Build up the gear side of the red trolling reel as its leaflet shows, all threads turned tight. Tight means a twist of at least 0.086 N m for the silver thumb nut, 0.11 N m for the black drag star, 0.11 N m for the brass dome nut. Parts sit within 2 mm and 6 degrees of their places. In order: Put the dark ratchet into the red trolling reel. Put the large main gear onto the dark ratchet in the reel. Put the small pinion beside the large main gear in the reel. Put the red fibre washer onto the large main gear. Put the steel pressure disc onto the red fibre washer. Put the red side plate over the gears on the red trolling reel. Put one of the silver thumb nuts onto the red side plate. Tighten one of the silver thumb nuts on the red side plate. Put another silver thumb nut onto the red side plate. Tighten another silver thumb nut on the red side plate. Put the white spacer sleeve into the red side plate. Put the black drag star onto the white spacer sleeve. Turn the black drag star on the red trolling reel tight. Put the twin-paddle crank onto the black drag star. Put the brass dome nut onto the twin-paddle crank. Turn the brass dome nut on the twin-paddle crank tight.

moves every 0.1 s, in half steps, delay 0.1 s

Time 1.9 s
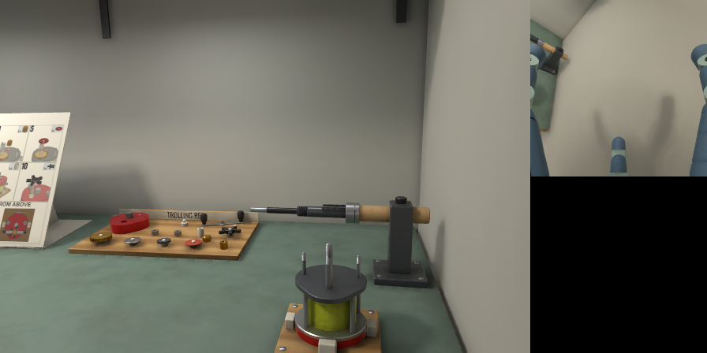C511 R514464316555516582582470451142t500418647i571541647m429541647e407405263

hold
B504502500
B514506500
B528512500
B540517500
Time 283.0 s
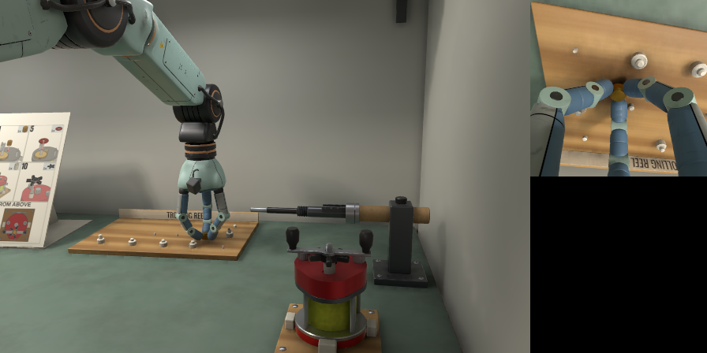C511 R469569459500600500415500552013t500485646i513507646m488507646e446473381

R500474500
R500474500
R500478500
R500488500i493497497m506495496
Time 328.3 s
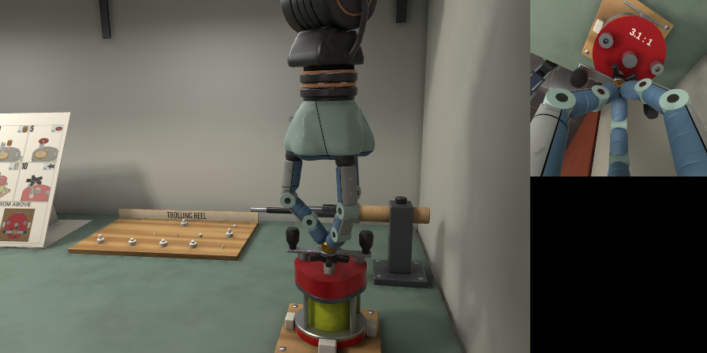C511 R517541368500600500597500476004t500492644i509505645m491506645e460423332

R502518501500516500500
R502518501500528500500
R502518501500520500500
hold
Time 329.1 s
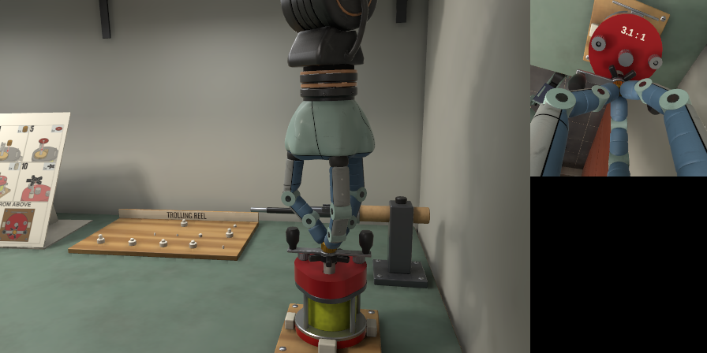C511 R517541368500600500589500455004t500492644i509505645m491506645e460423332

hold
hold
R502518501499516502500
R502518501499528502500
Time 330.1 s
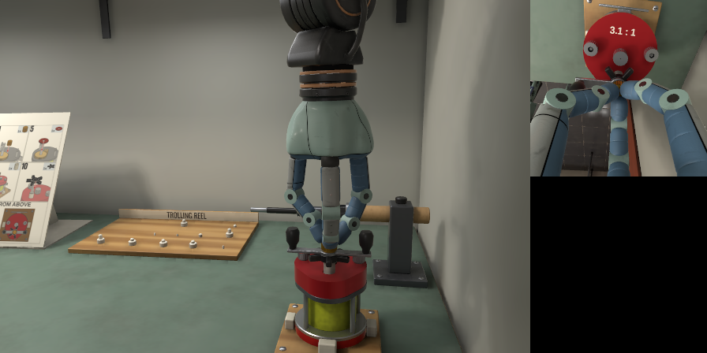C511 R517541368500600500581500441004t500492644i509505646m491506645e460423332

R502504501t500492502i505503500m495502501
R502502501t500490503i507504501m493503502
R500496500t500489503i508505502m492504502
R498474499t500492503i505503502
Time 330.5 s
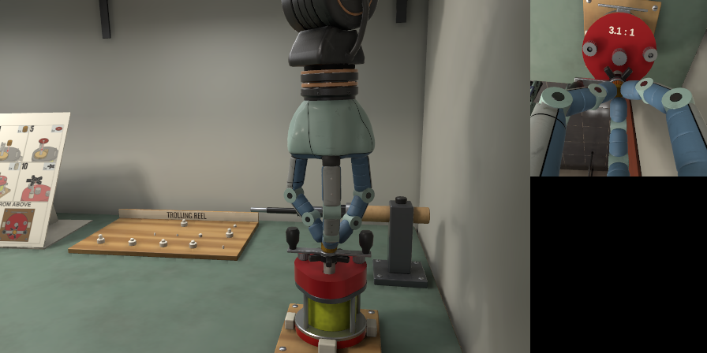C511 R517540368500600499581500441015t500484646i513508646m487507646e459422332

R496454498t500498501i501501501m499501501
R498464499t500501500m501500500
Rt500503499
hold
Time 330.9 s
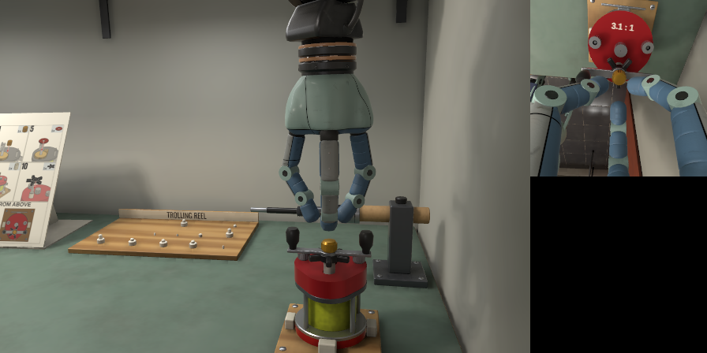C511 R516534368500600500581500441021t500481647i516509647m484509647e457420329

hold
R487462491504500493500t500494500i505503500m495503500
R473426482506500483500t500482500i515509500m485509500
R462426472510498471500t500481500i517509500m483510500
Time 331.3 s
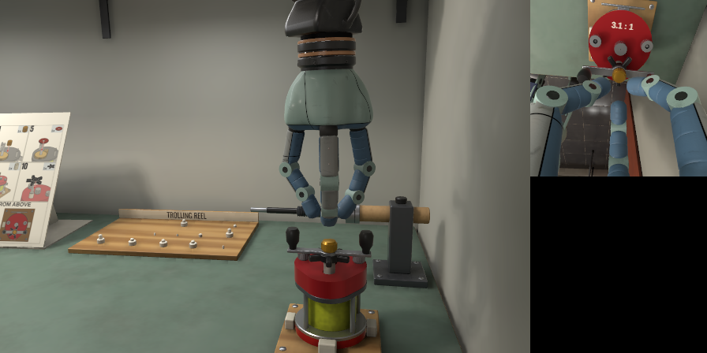C511 R515528367504600501581498441025t500479647i518510647m482510647e449415325

R457444470513498464500
R453456468518498464500
R453466465521498468500
R453472465520498474500m499500500
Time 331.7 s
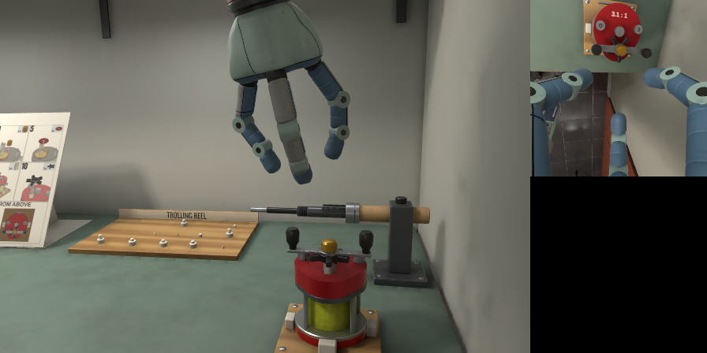C511 R506516360529595513579484441059t500462647i533518647m468519647e426406309

R456478467517498479500
R464484473509500487500
R474490480503500495500
R487496491
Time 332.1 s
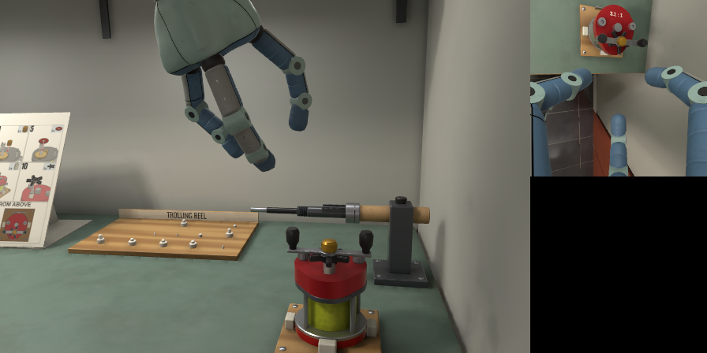C511 R498511354542588523577479440060t500462647i533519647m467519647e413404299

hold
R500500500
R500500500500500500500
hold
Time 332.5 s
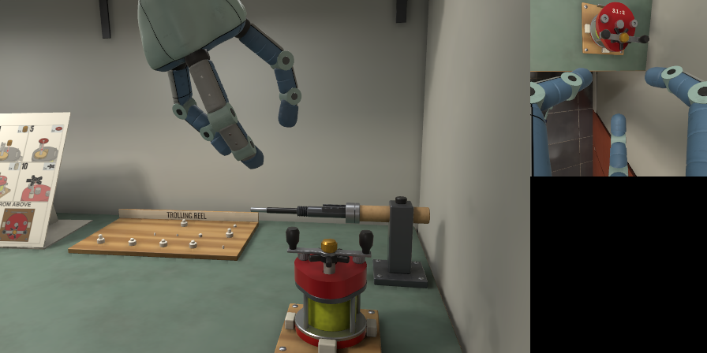C511 R497511353542588523577479440060t500462647i533519647m467519647e412404298

hold
hold
hold
hold
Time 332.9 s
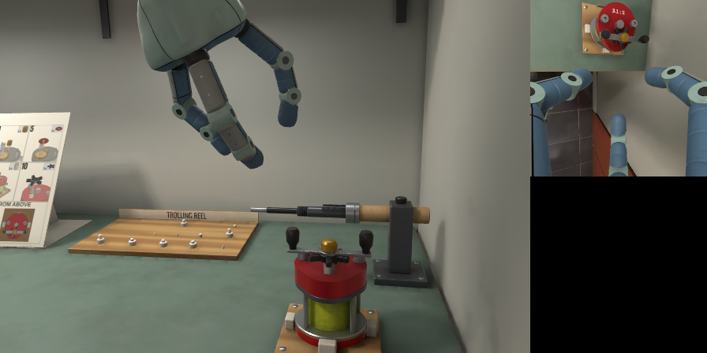C511 R497511353542588523577479440060t500462647i533519647m467519647e412404298

hold
hold
hold
hold
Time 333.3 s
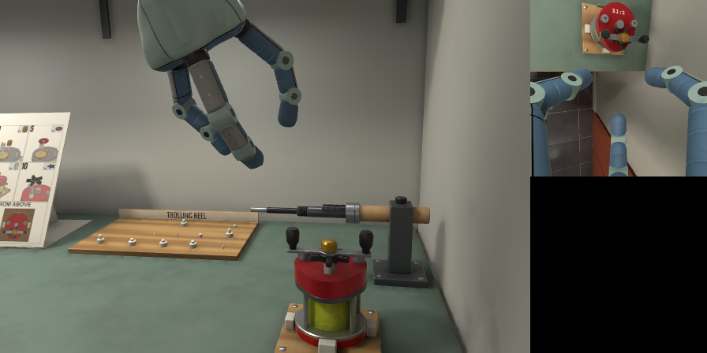C511 R497511353542588523577479440060t500462647i533519647m467519647e412404298

done
